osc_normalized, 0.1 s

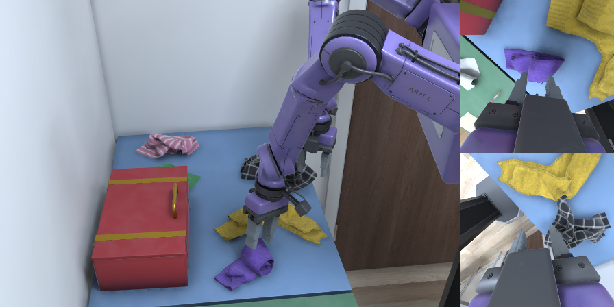R 354 -106 119, 0 -1 -100, 96 -28 0, 48. L 476 123 77, 14 15 -98, -68 -70 -21, 40. Base. Camera 435 950 890, 10 -82 -57, -99 -11 -2

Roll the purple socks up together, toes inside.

[0.000, 0.000, 0.000, 0.000, 0.000, 0.000, -0.03, -0.024, -0.011, -0.040, 0.033, -0.039, -0.041, 0.08, 0.000, 0.000, 0.000]
